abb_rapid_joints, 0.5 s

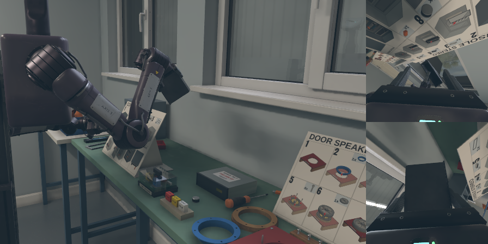R joints 44 -2 -25 109 -72 -67 38, 555 95 398, 72 54 -44, -68 45 -58, 103. L joints -39 -7 44 124 -62 30 -31, 359 276 214, 89 -43 17, 23 72 65, 84. Torso joints 784. Base. Camera 17 -1122 498, 44 88 -20, 90 -44 2
T_ROB_R: MoveAbsJ [43.8,-2.2,-24.9,109.0,-72.1,-67.2,38.0], vmax, fine, tool0;
T_ROB_R: g_MoveTo 102.8;
T_ROB_L: MoveAbsJ [-39.3,-6.9,43.9,124.2,-62.0,29.6,-31.2], vmax, fine, tool0;
T_ROB_L: g_MoveTo 84.4;
Set_torso [783.7];
Set_base [0.0,0.0,0.0];

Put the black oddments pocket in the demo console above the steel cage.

T_ROB_R: MoveAbsJ [39.2,-1.2,-46.6,120.0,-50.6,-75.8,50.4], vmax, fine, tool0;
T_ROB_R: g_MoveTo 92.9;
T_ROB_L: MoveAbsJ [-30.2,1.9,43.5,118.5,-68.9,46.8,1.1], vmax, fine, tool0;
Set_torso [784.7];
Set_base [0.0,0.1,0.0];
